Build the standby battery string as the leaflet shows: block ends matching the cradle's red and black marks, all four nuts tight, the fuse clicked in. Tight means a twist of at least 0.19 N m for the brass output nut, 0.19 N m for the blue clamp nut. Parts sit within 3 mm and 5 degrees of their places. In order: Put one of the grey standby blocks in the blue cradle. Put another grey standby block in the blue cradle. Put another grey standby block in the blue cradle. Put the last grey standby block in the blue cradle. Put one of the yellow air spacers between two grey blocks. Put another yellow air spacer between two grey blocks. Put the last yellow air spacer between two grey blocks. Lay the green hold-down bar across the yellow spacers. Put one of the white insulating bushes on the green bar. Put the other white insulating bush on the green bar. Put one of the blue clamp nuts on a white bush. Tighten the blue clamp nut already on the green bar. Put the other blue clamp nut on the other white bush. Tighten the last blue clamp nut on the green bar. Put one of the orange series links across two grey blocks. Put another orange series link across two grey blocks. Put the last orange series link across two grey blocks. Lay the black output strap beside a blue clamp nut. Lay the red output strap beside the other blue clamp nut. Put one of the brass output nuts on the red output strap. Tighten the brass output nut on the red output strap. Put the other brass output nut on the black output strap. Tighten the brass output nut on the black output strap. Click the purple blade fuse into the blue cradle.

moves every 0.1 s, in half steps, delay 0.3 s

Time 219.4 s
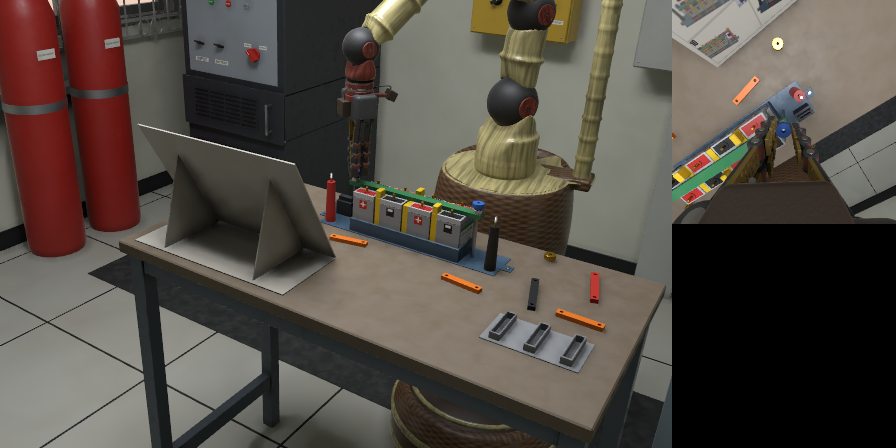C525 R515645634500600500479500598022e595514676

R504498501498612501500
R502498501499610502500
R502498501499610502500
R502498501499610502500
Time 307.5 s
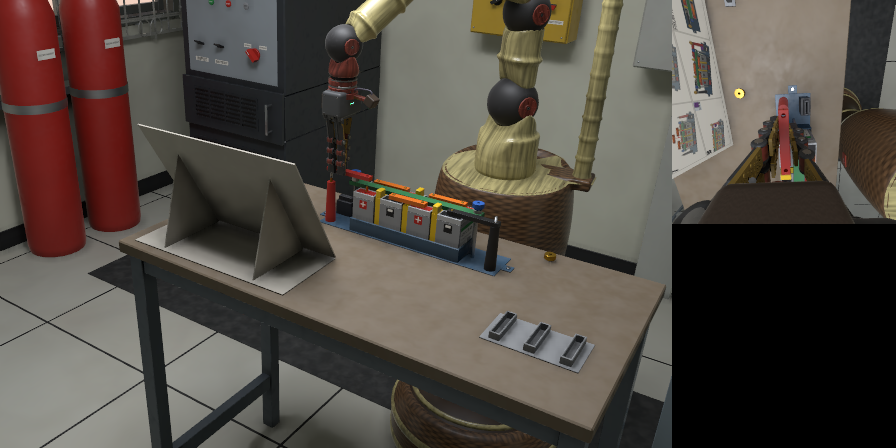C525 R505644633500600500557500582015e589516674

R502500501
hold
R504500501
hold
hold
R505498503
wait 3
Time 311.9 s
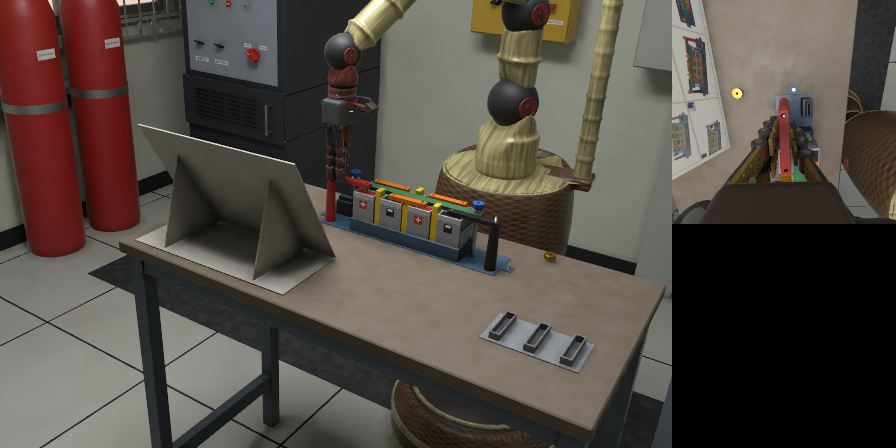C525 R505648633500600499555500583015e586517673

R507508502
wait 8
R505506505
R504506505499502496500
hold
R502506501
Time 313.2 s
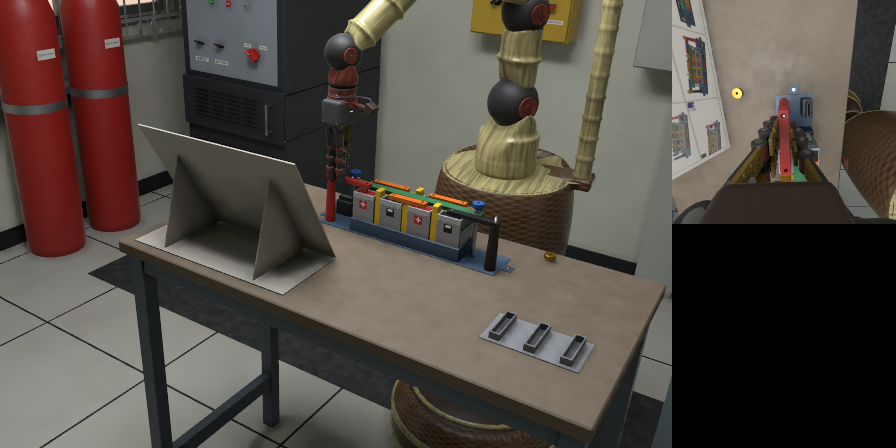C525 R505648633500600499555500583015e586517673

R504500499
R508500498
R508502500
R509506504
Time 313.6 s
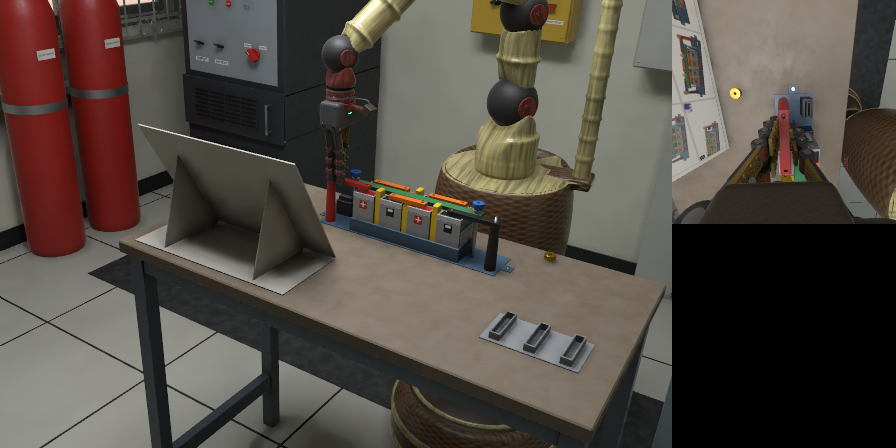C525 R505649633502600499556499583015e585518672

R510508506
R508506506
R504504507
R502504506
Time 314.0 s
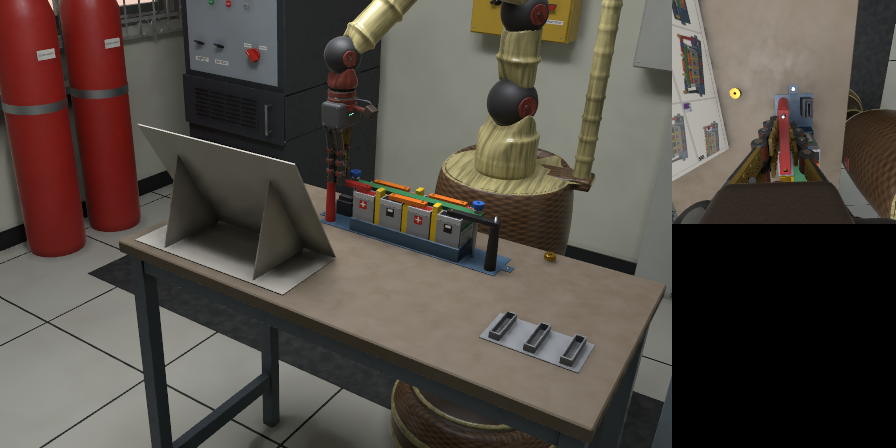C525 R505650633501600499556500583015e585518672

R501504504
R504506501
R506506500
hold
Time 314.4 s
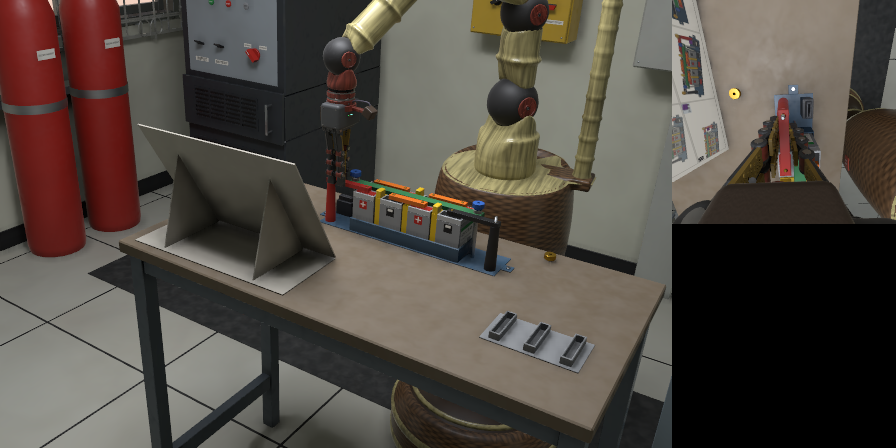C525 R505651633502600499556500583015e585518672

hold
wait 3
R504500501500500500510
R504502501499500498508
hold
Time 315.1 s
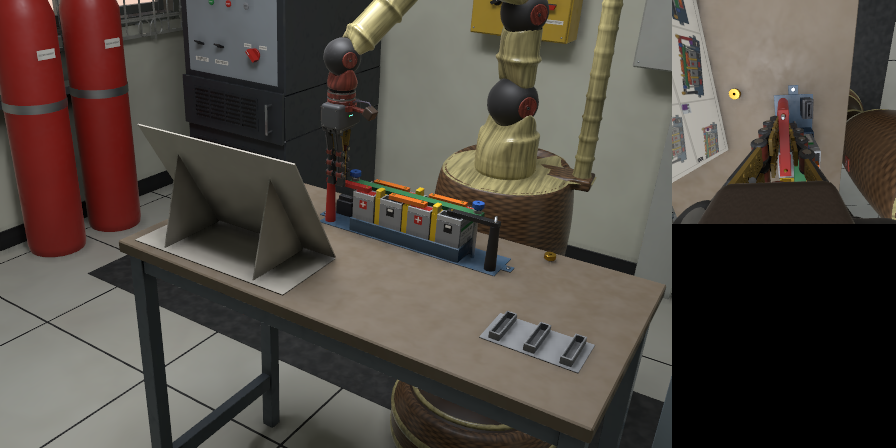C525 R505651633501600500556500583015e585518672

R505502503
hold
hold
hold
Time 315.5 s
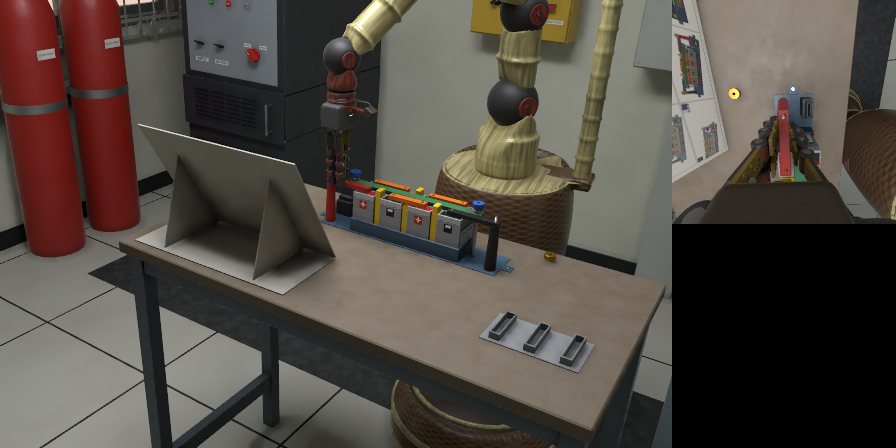C525 R505651633502600500556499583016e584518672

hold
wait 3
R502484501
R500468500501496502522
R487446491501478504500
